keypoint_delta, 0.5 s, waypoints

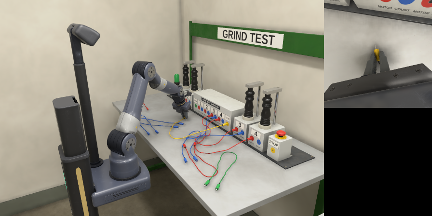R 116 716 1645, 25 91 33, 80 0 -60, 11. Base. Camera 1581, -2 37 93, 100 5 0

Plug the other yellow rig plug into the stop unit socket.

R499460490511500493493500507 B500500500
